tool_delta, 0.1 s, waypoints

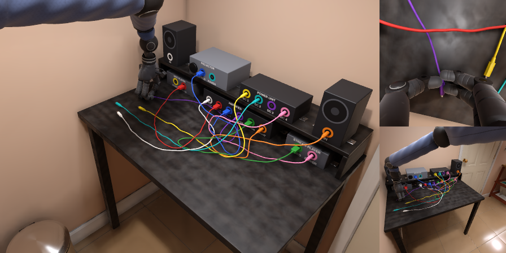R -179 770 1256, -6 100 1, -51 -2 -86, 0, tips 0 -13 159, 15 3 160, -15 12 161. Base. Camera 775, 1 60 80, 100 -1 0

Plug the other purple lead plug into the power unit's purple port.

R499500501t500517489i500487492m500484492 B500500500
